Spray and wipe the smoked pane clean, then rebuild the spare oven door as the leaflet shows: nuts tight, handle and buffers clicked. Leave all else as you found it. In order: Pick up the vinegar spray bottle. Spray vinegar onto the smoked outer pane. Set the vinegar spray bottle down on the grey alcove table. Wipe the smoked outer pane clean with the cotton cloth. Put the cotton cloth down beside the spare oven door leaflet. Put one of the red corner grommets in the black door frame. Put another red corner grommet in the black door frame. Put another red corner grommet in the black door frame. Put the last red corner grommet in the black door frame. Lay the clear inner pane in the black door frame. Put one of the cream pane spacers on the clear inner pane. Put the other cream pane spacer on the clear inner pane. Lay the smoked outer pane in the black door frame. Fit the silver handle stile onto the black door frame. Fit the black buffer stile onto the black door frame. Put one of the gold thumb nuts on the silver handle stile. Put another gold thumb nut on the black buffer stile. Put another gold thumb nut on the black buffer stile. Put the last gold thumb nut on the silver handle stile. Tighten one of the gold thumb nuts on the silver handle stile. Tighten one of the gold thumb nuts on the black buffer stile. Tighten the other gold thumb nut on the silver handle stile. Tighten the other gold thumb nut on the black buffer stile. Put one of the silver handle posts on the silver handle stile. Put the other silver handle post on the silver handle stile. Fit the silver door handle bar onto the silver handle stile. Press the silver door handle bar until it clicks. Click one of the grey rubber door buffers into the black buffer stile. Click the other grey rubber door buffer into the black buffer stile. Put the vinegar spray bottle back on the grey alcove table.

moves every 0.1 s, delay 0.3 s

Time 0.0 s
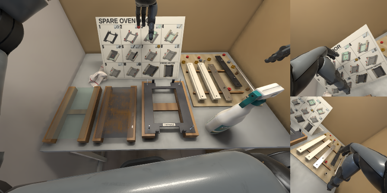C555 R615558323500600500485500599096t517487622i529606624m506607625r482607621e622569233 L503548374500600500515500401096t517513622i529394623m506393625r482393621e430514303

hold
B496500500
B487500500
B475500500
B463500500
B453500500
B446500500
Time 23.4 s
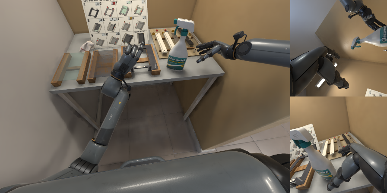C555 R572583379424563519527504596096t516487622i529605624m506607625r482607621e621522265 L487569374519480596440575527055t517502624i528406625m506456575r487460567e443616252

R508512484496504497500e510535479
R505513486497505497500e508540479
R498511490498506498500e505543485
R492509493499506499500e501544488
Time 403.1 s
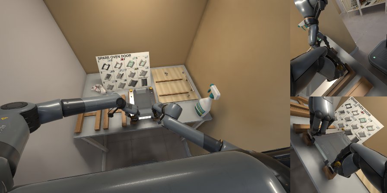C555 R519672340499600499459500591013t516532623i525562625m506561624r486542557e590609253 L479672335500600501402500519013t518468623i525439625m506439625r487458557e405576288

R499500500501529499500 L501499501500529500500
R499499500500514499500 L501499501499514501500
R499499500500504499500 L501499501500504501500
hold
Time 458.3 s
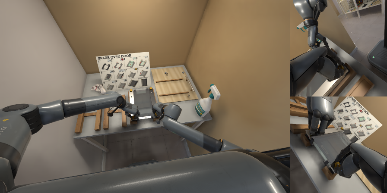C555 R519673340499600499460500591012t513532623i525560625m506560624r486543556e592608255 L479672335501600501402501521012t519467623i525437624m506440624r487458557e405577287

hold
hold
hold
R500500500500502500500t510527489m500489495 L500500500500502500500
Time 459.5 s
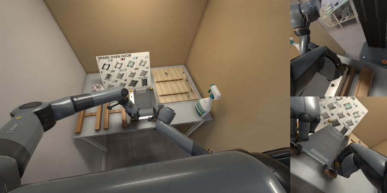C555 R519672340499600500490500600011t521532623i525560625m506561624r486543556e582613248 L479672335501600501413501550012t518467623i525437624m506440624r486457557e412579290

hold
Rt501525490m500487494
hold
Rt500513496i499493498m500494498 Lt499488496i500506498m500505498
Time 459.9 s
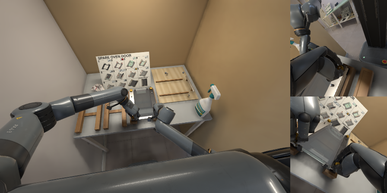C555 R519673340499600500486500599011t521533623i525560625m506561624r486543556e583613249 L479672335501600501411501546012t517467623i525437624m506439624r486457557e411580290

Rt501500500i500500501m500499500 Lt500501500i500501500m500501500
Rt500499500i500501500m500501500 Li500499500m500499500
Rt500499500i500501500m500502500 Lt500501500i500498500m500498500
Rt500499499i500502499m500502499 L500500500t500501500i500498500m500497500
Rt500498500i500503500m500503500 Lt500502500i500498500
Rt498496500i501506499m500505500r500499504 Lm500498500
Rt497497500i501506499m500504500r500497506 Li500500499
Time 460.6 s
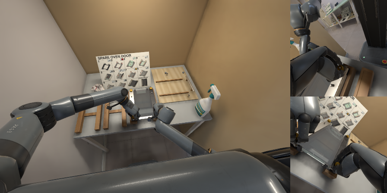C555 R518672340499600500486500599016t521530624i525562625m506563625r486543556e583613249 L479672335501600501411501546017t518470623i525435624m506438624r486457557e411580290

Ri500504499m500501500r500498507 Li500501500m500498500r500501504
Rt498500500i500501500r500499506 Lt499501500i500500501r500502506
R501500499500496500500i500499500r500500504 L500500500500496500500r500503507
R502500499500489500500t499500500r500500503 L500501499500490501500i500499500r500502506
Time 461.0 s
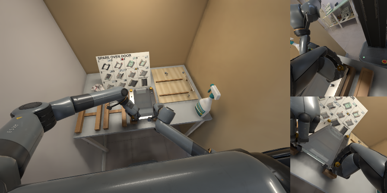C555 R518673340499600500486500599024t519527623i525568624m506567624r487541561e583613249 L479672335501600501411501546020t517471623i525434624m506435624r486457557e411580290

R502500500500481500500i500499500 L500501499499481501500
R501500500500472500500t499500500 L500501499500472500500t500501500e480495489
R501500500500471500500 L500501499500471500500t500501501r500500501
R501500500499477500500 L500500499500477500500
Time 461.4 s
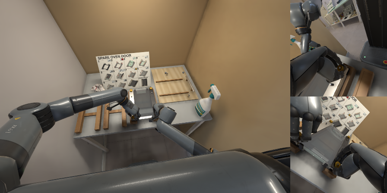C555 R519673339499600500475500597023t518527623i525567624m506566624r487540566e588610252 L479673335500600501407500536022t517472623i525434625m506434624r487460565e408579288

R500500501499485501500 L500500499500485499500
hold
hold
R500500499500500500500
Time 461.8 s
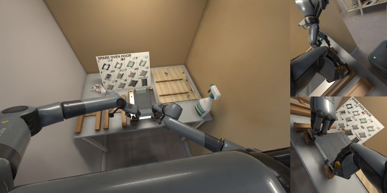C555 R519673339500600500441500581023t517527623i525567624m506566624r487540566e598602262 L479673335500600500400500499023t517473624i525434625m506434624r487460566e401577284

hold
hold
Rt500504500i500496500m500495500 Lt500494500i500505500m500504500
hold
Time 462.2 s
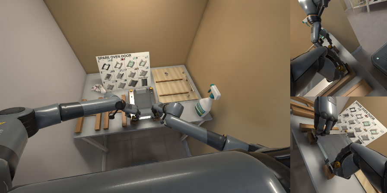C555 R519673339499600499439500579023t517527623i525567624m506566624r487540566e599602262 L479673335501600500400501496023t517473624i525433625m506434624r487460566e401577284

Rt500504500m500495500 Lt500494500i500505500m500504500
Rt500504500i500501500m500495500 Lt500499499i500500499m500505500
Rt500504499i500498500m500497499
Rt502518494i499491497m500492496r500500498 Lt502485496i499508498m500505498r500499499
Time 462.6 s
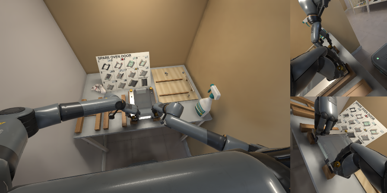C555 R519673339499600499439500579017t517530623i525565625m506562625r487540566e599602262 L479673335501600500400501496017t516470624i525435625m506437624r487460566e401577284

Rt504529488i499485495m500487493r500500497 Lt503474491i499513497m500509495r500500497
Rt503523491i499488496m500489495 L500500500t502480494i499510498m500506496
Rt503523491i499488496m500489495r500500497 Lt502479493i499510497m500508496r500500497
Rr500500497 Lt502476491i499512496m500510495r500500497
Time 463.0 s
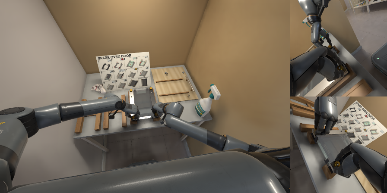C555 R519673339499600499439500579013t517533623i525563624m506560624r487541565e599602262 L479673335501600500400501496013t517468624i525437625m506439624r487460565e401577283

Lt503474490i499513496m500511495r500500497
Rr500500497 Lt503473489i499514495r500500497
Lt504470487i499515494m500513494r500500497
Lt504467485i499517493m500514493
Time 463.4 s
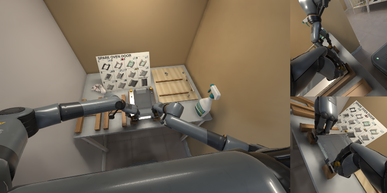C555 R519673339499600499439500579012t516533623i525563624m506560624r487541561e599602262 L479673335501600500400501496013t517467624i525438625m506439624r487460561e401577284

R500500500500503500500r500501498 L500500500500503501500t505465483i499518493m500515492r500499498
R500500500500509500500 L500500500500509501500
R500500500500513500500t504524491i499487496m500488495r500501498 L500500500500513500500
R500500500500514500500r500501498 L501500500500514500500t504466484r500499499
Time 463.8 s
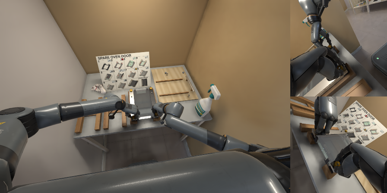C555 R519673339499600499440500580012t516533623i525563624m506560624r487541559e598602261 L479673335500600500400500498012t517467623i525438624m506439624r487460558e401577284

R500500500500514499500t505523492i499488497r500501499 L501500500500514500500
R501500501500514499500t505525490i499488496m500487494 L501500499500515500500
R501500500500511500500t507528488i499487495m500485493 L501500499500512500500t501466484i498520493m500514493r500499499
R501500500500508500500t508532485i499485494m500484492 L501500498500508501500
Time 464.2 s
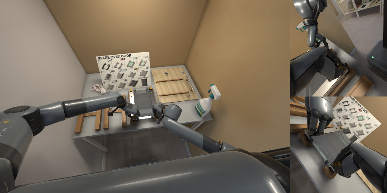C555 R519673339499600499458500591012t515533623i525562624m506561624r486542556e592608255 L479673335501600501402500517012t519467623i525437625m506440624r487458557e405579286

R501500500500506500500t508533485 L501500498500506501500
R501499500500505500500 L500500498500505500500
R501500500500505499500t509533485 L500500498499505500500
R500500500500505499500 L500500498500505501500
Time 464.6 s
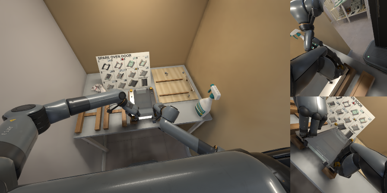C555 R519673339499600499470500595011t514533623i525562624m506560624r486542557e588610251 L479673335501600501405500531011t518466623i525436625m506441624r486457556e407579287

R501500500500505500500 L500500498500505501500
R501499500500505500500 L500500498500505501500
R501499500500505500500 L500500498500505501500t502467485i498522491
R500500500500505500500t511533484 L500500498500505501500e504497505
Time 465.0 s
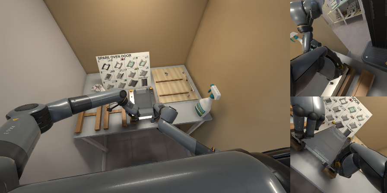C555 R519673339499600500477500597011t513533623i525562624m506560624r486542557e586612249 L479673335501600501407501537011t518466623i525436625m506441624r486457556e409580288

R500500500500505500500 L500500498500506501500
R501499500500505500500 L500500498500506500500
R501499500500505500500 L500500498500505500500
R500499500500505500500t512532485i499484494 L499500498500505501500
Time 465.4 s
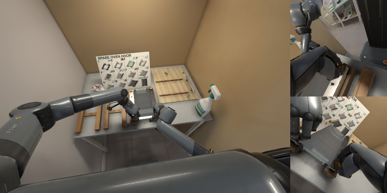C555 R519673339499600500483500599011t513533623i525562624m506560624r486542557e583613248 L479673335501600501410500544011t518466623i525436625m506441624r486457556e411579290

R499499500500505500500 L499500498500505501500
R498499500500505500500i498482493m500489494 L500500498500505501500t500467485m500512494
R499500500500499500500i498481493m500495498 L499500500500500500500
Rt509532484m500498499
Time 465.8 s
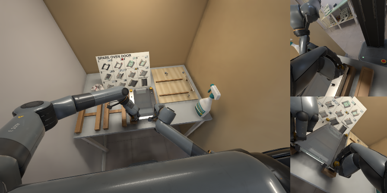C555 R520673339499600500490500600008t516534623i525564624m506553621r486542557e581614247 L479673335501600501413500549011t518466623i525436625m506441624r486457556e412579291

hold
L499500499t507470486m500510494
hold
R499500500i498479492m500498500 Lt512470487i498525490m500510495
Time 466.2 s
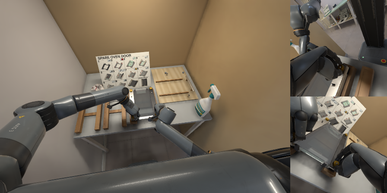C555 R520673340499600500490500599007t517534622i525564625m506551620r486542557e581613247 L479673336501600501413500549008t511464622i525436625m506443623r486457556e412579291

Lt513474488i498521493m500507497
Lm500510495
Li498520492m500512494
Rt507528488i498480492m500499499 Lt511477489
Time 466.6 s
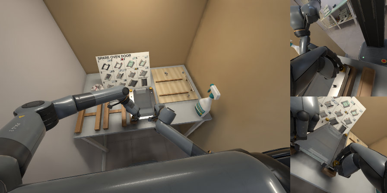C555 R520673340499600500489500599007t517535622i525565625m506551621r486542557e581613247 L480672336501600502413500550000t509453619i525438625m506445622r486457556e412579291

Rt503513496i499491498 Li498521492
Rt500499500i500501500m500501500 Lt511477488m500514493
Lt511477488
Rt500499500i500502500m500502501 Li498522491
R499500500t500499500i500502500m500503501 Lt511476487m500515492
Rt500497499i500504500m500505500
Rt501493500i501507500m500514502r500499504
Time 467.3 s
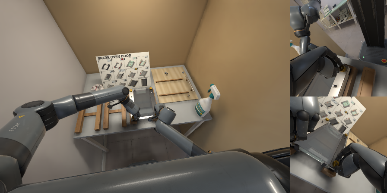C555 R520673340499600500489500599010t517532623i525566625m506552621r486542557e581613247 L480672336501600502413500550000t510453619i525439625m506444623r486457556e412579291

Rt500494501r500498506
Rt500496501i501505500m500509502r500498507
Rr500499505
Rm500502501r500500504
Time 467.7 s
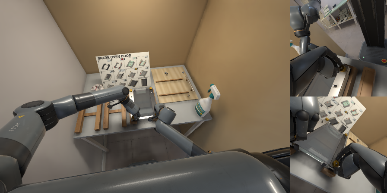C555 R520673340499600500490500599022t517528622i526571625m506561622r487542559e581613247 L480672336501600502413500550000t510453619i525439625m506444623r486457556e412579291

hold
R499493500r500500502
R498484500i500499500
R498470500i500497500
